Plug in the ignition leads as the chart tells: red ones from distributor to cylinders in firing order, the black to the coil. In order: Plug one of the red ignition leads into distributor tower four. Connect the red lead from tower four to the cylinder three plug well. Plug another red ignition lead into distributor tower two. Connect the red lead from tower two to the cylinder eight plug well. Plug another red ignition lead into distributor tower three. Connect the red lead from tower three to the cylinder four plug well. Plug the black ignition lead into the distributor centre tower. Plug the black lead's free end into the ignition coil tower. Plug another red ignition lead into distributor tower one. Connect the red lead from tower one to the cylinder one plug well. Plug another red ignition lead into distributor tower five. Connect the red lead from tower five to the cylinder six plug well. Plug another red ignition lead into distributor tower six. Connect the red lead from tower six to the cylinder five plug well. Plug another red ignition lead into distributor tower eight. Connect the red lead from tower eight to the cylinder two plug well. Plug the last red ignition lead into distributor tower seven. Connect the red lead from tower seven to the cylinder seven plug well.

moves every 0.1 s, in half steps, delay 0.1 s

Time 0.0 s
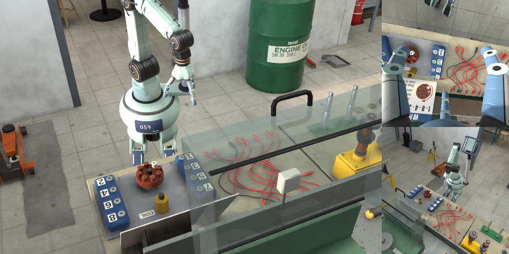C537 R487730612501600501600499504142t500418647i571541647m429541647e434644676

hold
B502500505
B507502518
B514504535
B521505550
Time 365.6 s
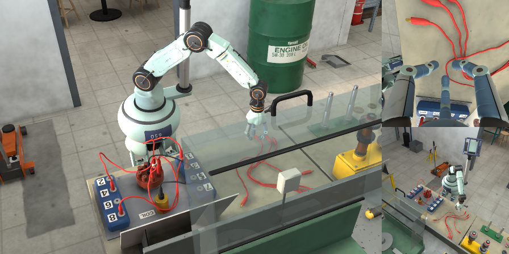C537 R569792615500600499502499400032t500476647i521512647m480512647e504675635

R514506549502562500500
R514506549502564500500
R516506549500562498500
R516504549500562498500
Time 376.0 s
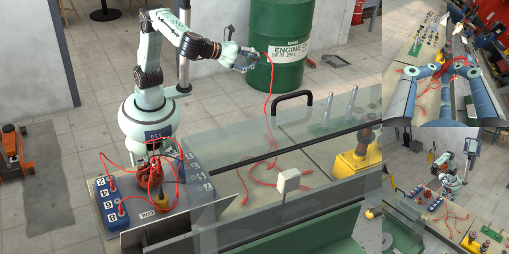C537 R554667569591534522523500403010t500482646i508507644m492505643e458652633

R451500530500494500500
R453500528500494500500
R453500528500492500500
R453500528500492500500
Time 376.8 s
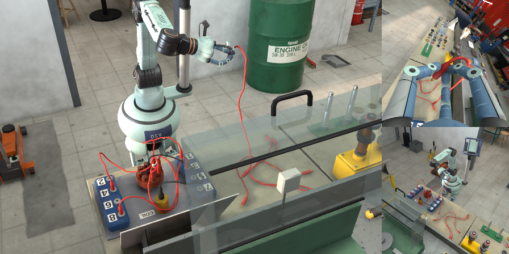C537 R532667582589534531533500406010t500482646i508507644m492505643e450647645

R453500528500492500500
R453500528500492502500
R455504526500494502500
R469524513500496502500
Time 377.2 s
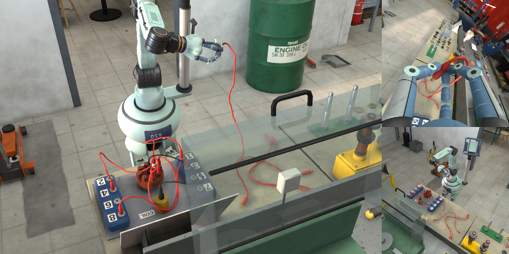C537 R521667588587534535537499407010t500482646i508507644m492505643e447645651

R482548499498500504500
R483578489496504508500
R479598487496506510500
R473606487497508512500
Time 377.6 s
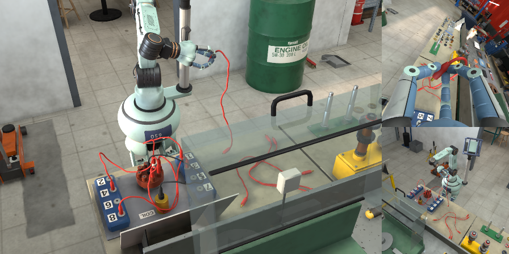C537 R516678589586537534537499407010t500482646i508507644m492505643e447645653

R467608484497508512500
R457602478496510510500
R449598472496514508500
R438588469498518504500
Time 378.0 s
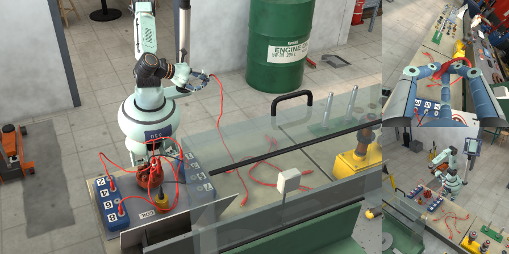C537 R508701585585544527531500405010t500482646i508507644m492505643e447646650

R430578463500520502500
R420568458500522502500
R414560456500524500500
R412554454500524498500
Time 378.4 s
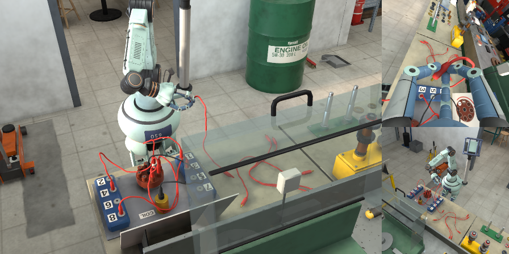C537 R493719576588545514516500401010t500482646i508507644m492505643e445647642

R412552452500526498500
R412552452500526498500
R412552452500526496500
R416556454498524494500
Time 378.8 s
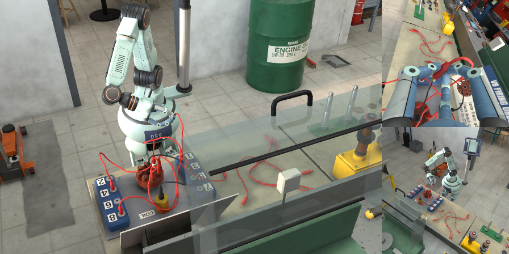C537 R473731565590543497496500400010t500482646i508507644m492505643e439651632

R420564456498524494500
R426576459498526492500
R436586463498524490500
R448596468497522488500
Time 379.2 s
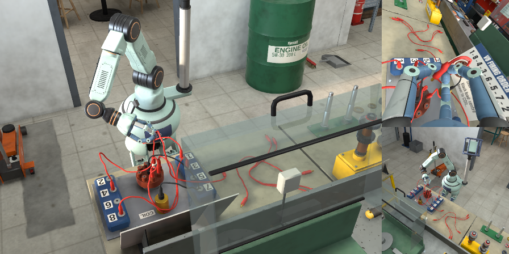C537 R455745555590538479478500402010t500482646i508507644m492505643e428658619

R461600476495520486500
R471600483493514486500
R481592489493510486500
R492572494495506488500
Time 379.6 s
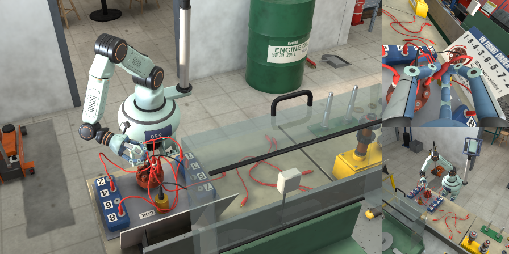C537 R446767549590527466465500406010t500482646i508507644m492505643e415674604

R498552498498504492500
R500528500
R500508500500500500500
hold
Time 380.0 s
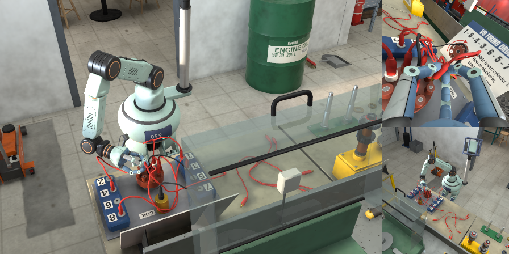C537 R444779548590520463462500408010t500482646i508507644m492505643e409685596

hold
hold
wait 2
R500498500
hold
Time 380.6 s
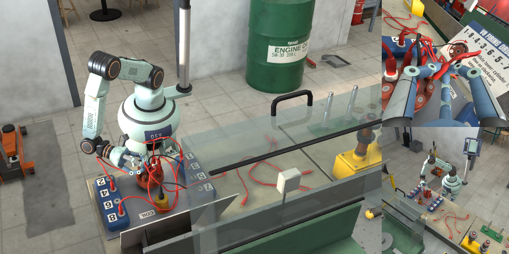C537 R444779548590521463462500408010t500482646i508507644m492505643e409685596

hold
hold
R496506498t501528483i491479489m499486497
R492510498t501525486i493481491m498488498
R490514498t501523487i495483492m497489498
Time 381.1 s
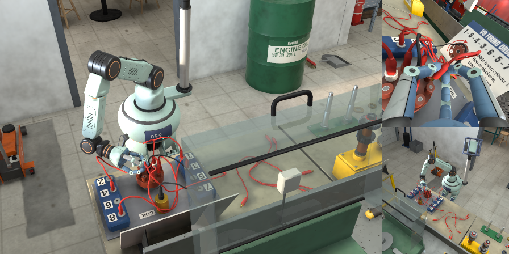C537 R444779548590521463462500408010t500482646i508507644m492505643e409686596

R488518499t501521489i495484493m496490499
R492518498t501520490i496485494m496491499
R498516496t501520490i497485494
R504514496t501519491i497486495m496492500
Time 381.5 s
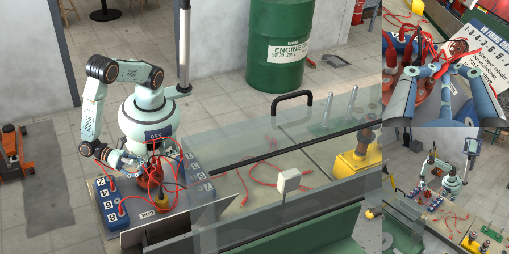C537 R442782548591521463462500407011t500481646i509507644m492506643e407689595

R504510498
R500506502m496493500
R496504506t501518491i497487495
R496502508
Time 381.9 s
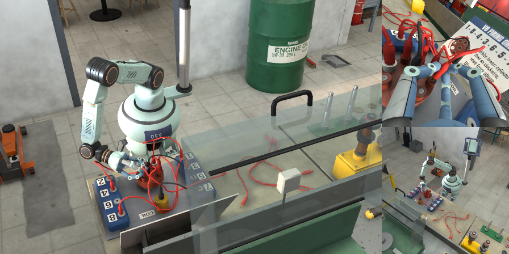C537 R442784547591521463462500407011t500481647i509507644m492506643e407691594

R496502510
R496504510
R496504508
R498506504
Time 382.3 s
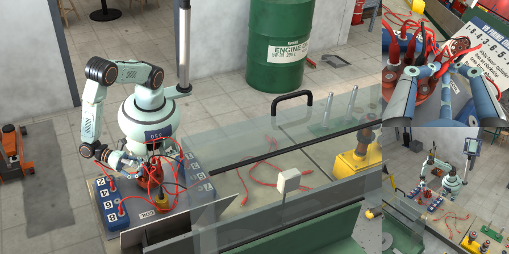C537 R441785549590520463462500408012t500481647i511506645m492506643e406691594

R500508500
R500508498
R502508498
R502508498
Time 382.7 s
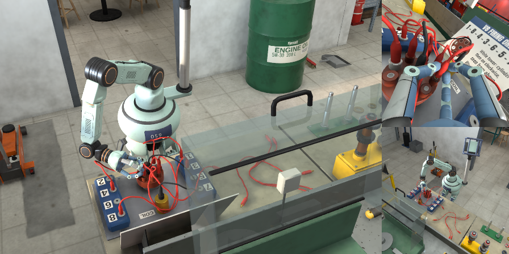C537 R441785549591520463462500408013t500481647i512506645m492507643e406691594

R504506496
R504506498
R504506498
R502504498t501517492i492489494
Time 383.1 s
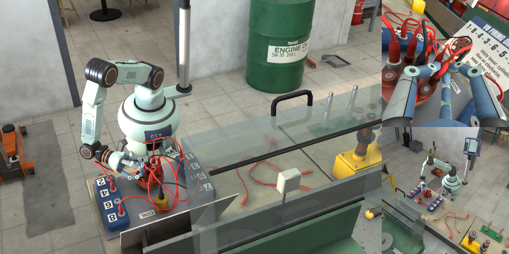C537 R442786549591520463462500408013t500481646i513506645m492507643e406692593

R498504500
hold
hold
Rt501517492
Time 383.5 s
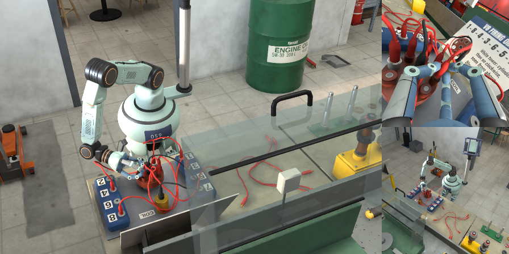C537 R442786549591520463462500408013t500481646i512506645m492507643e406692593

Rt501517492
Rt501517492
Rt501517492
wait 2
Rt500509496i496494497m498497500
Rt500499500i499500500m500501500
R500504498500500502500t500498500i502501500m498501500
Rt500496500i504502500m496502501
R502502500502500506500t500496500i504502500m494502501
R502500500504500510500
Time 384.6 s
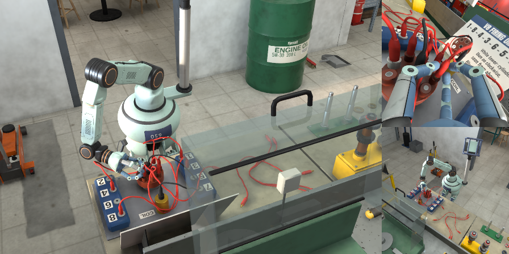C537 R442787549590522463462500408019t500478647i515508645m490508644e406692593

R502496500507500516500t500499500i504502500m495502501
R502494500509498522500m494502502
R502494502511498528500i503502501m494502502
R502494502512498533500m495502502
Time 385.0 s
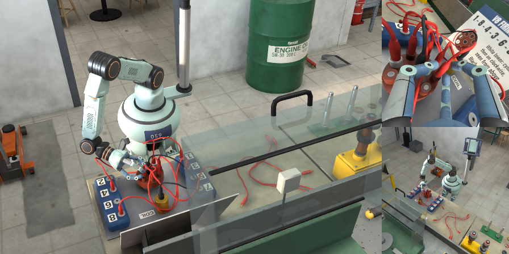C537 R442786549587536465463500407027t500476647i519510646m484510645e409685596

R504494500512496535500
R504494500514496535500m498501501
R502496498514496535500i501501500
R504496500514494533500m499500500
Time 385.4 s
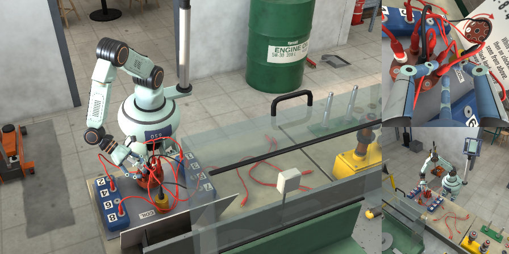C537 R442786549575560472465500406031t500476647i520511647m480512647e418674602

R506496500512494533500
R504496498512494535500
R504498500512494535500
R506498500512492535500
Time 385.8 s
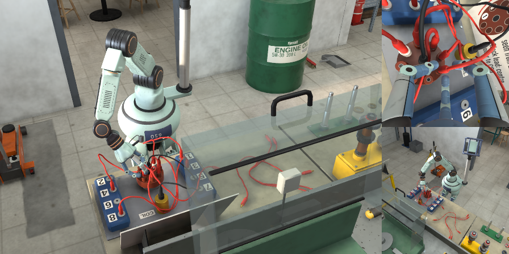C537 R443786549557580481469500405032t500476647i521512647m480512647e427667608

R506498498510492536500
R506500498510492534500
R506500500510490534500
R506500498508490536500
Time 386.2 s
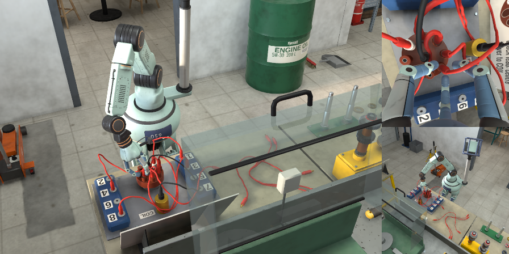C537 R444786550535593491475500403032t500476647i521512647m480512647e435663611

R508502500508490534500
R508502500507490532500
R506502500505492528500
R504502500503494524500
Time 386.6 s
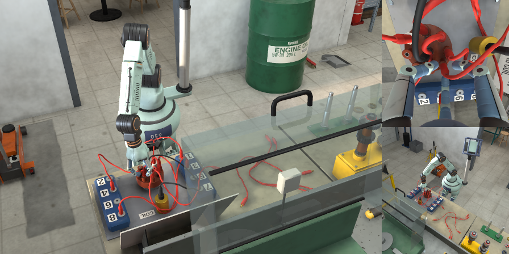C537 R444786550512599498483500401032t500476647i520512646m480512647e442662612

R504502502503494518500
R504502502503496512500
R502504500502498506500i502499501
hold
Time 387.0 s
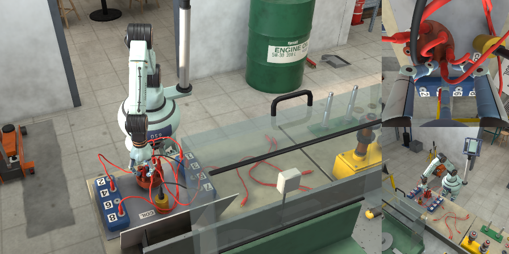C537 R445786550501600499486500401031t500476647i520512646m480512647e446662612

R500502500500500502500
hold
hold
R496502500t500506500i495497500m504498500
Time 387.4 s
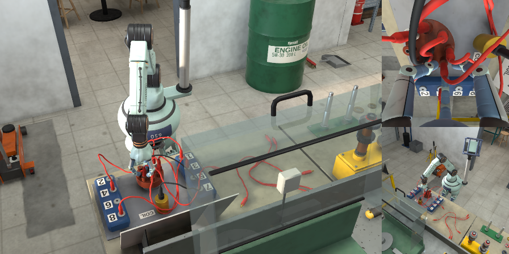C537 R444786550500600500486500401032t500476647i521511647m480512647e446662611

R494502500
R496502500i495497500m504497500
Rt500506500i494497500m504497500
Rt500501500m504497500
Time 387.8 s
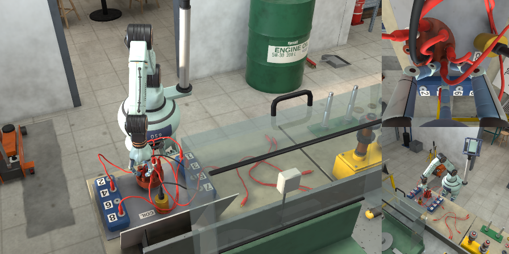C537 R444787550500600500486500401022t500481647i516509647m483510647e446662611

Rt500502499i497498499m502499500
Rt500509496i490494495m509495496
Rt500515493i484491490m515492491
Rt500520490i479487485m521488486
